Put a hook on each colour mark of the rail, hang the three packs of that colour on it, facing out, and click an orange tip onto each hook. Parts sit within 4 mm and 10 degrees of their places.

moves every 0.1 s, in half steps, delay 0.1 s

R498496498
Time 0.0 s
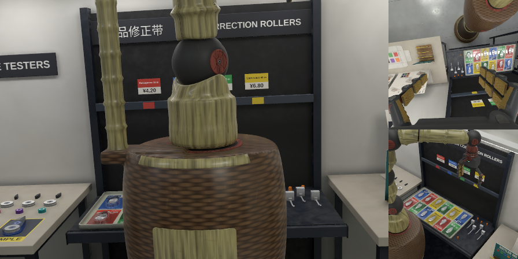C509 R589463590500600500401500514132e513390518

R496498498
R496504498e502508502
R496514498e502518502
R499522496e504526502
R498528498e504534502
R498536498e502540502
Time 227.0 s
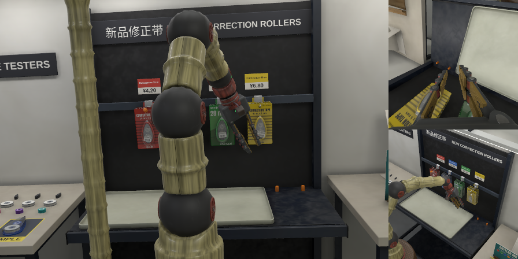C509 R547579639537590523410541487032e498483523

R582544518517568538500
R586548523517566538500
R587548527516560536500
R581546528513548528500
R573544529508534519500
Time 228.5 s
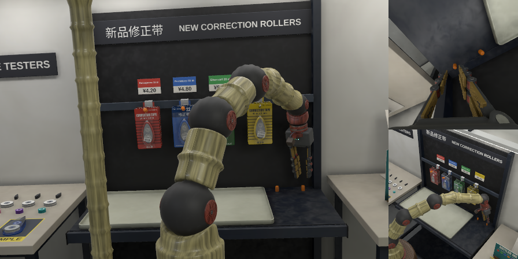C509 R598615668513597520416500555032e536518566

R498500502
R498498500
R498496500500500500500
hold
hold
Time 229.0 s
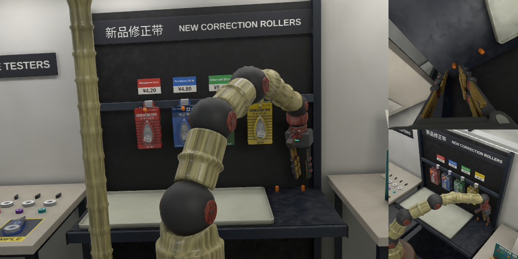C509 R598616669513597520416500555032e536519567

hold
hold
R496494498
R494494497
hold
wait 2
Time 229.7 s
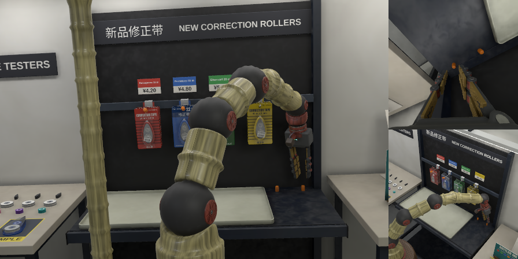C509 R598615669513597520416500555032e536519567

R498514502
R497530506
R499542508
R501538506
R500534502
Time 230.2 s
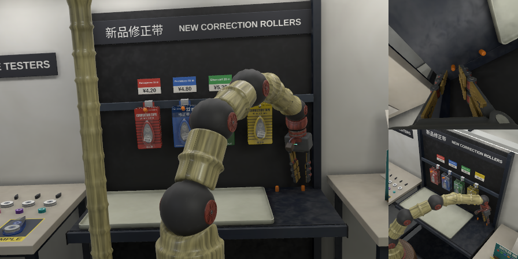C509 R598621670513597520416500555032e537522569

R500526500
R498516500
R498508500500500500468
R498502500
hold
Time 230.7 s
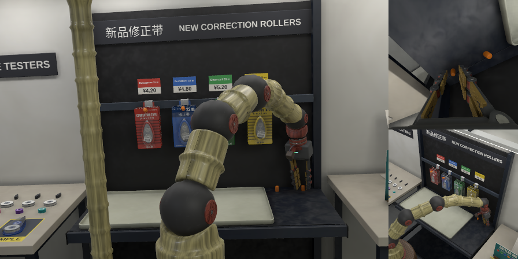C509 R598628671513597520416500555032e538525571

hold
hold
hold
hold
hold
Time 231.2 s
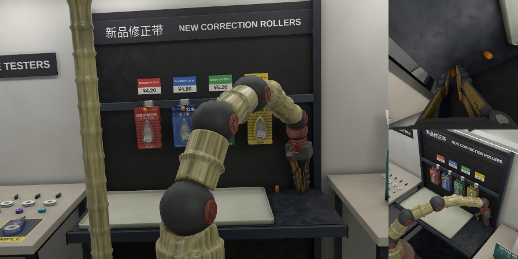C509 R598628671513597520416500555013e538526571

Re500518504
hold
R498494498
R497480494502502500500
R495464489504508502500
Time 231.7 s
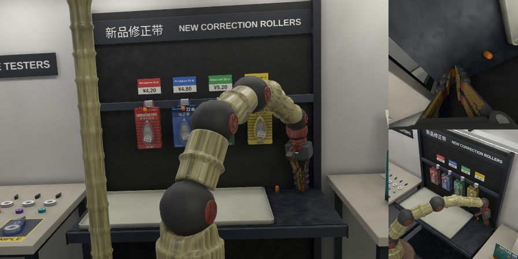C509 R598628671513597520416500555011e538526570

R487446474511520507500
R475436459518534516500
R458420446525550523500
R442410444528560532500
R430408449530566536500
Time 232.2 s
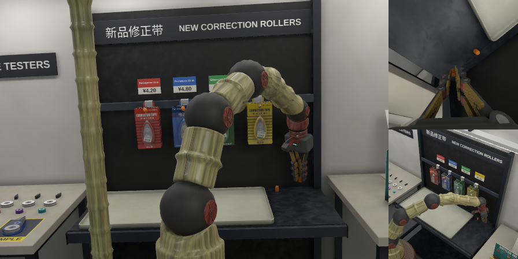C509 R594615663509595530432484571011e534512559

R425410454529566542500
R422412460527566544500
R422414464525564545500
R419416468522562547500
R419414470522562551500
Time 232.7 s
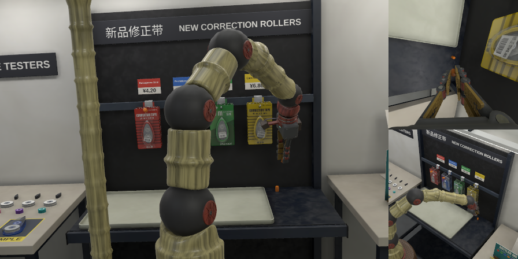C509 R576593652501586550492450586011e520493536

R419414472522560553500
R417416473522560553500
R418418478521558555500e446476429
R418418478519556557500e446480431
R420420480517554559500e450480433
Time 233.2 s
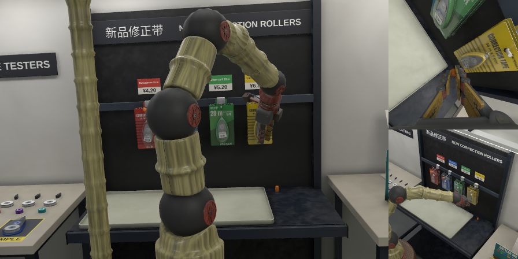C509 R555572645497574567559447561011e505483515

R420418480517554561500e452480432
R422422482516552563500
R421424484516550563500
R429430487515546560500
R437438490513542556500
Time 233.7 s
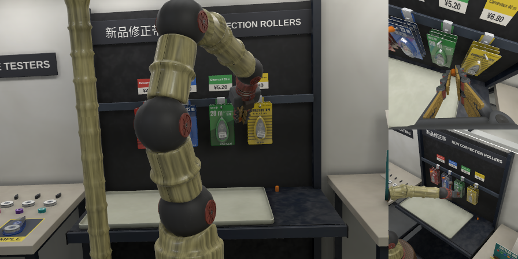C509 R535553640496561579598485516011e493478496

R450452498510534546500
R461462503507526537500
R471476508505518525500
R478484513502510514500
R488490513
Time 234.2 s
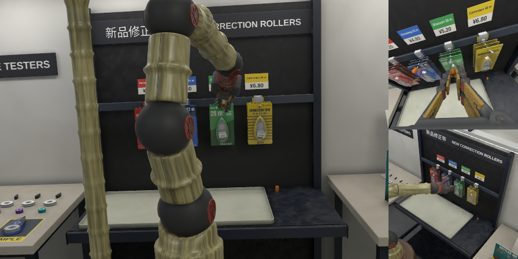C509 R522542640498554584597522488011e489476487

R497494510502500502500
hold
hold
hold
hold
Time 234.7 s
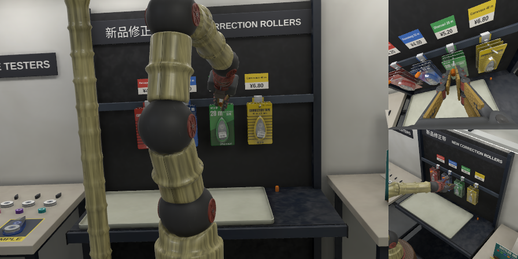C509 R521541643498553585596525487011e490475488

hold
hold
R504498499
R504500497
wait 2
R502496498
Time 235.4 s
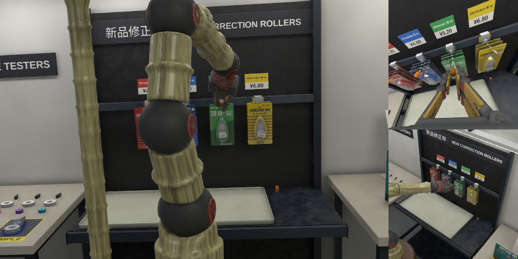C509 R521541643498553585596525487011e490475488

hold
R501498504
R500502516502500500500
R501506528
R502508532
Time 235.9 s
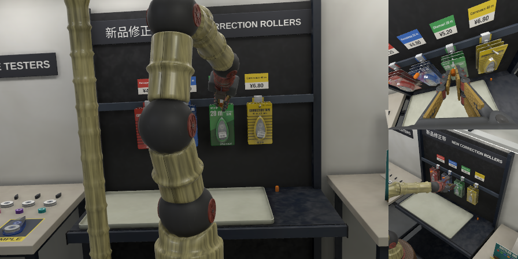C509 R521542645498553585596525487011e490476490

R502504529
R503504523
R502500518
R502502514
R502502512
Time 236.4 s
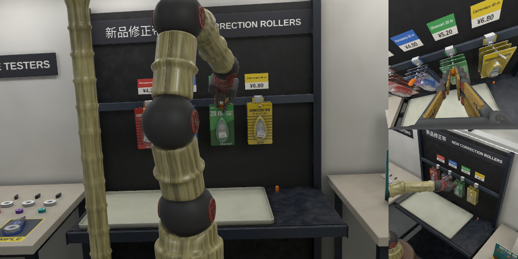C509 R521544652498552585596525487011e492476497

R503500508
R501498506
hold
hold
R502498502
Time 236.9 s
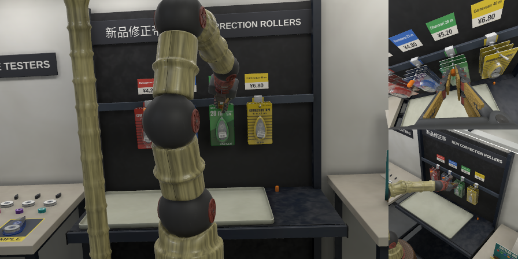C509 R522545653498553585596525487011e493476499

R502496498502500500514
hold
hold
hold
hold
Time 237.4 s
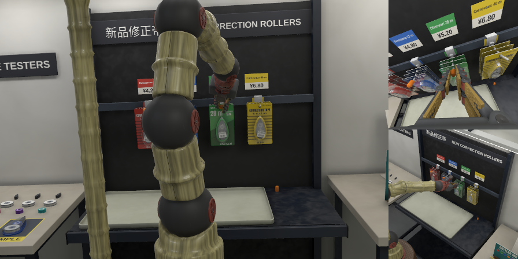C509 R522545654498552585596525487017e493476499

hold
R499494492500500500506
R500490480
R500484466500500498500
R501482460499494492500
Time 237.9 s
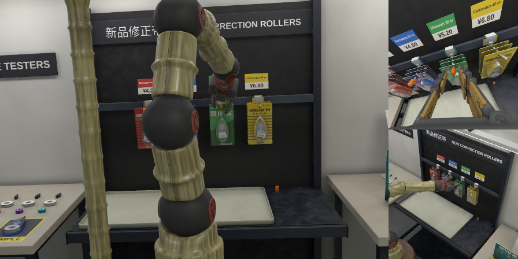C509 R522544652498552585596525487032e493476497

R501486462498486482500
R505498472496472467500
R511508479496460453500
R516514486495452443500
R518518488496448439500
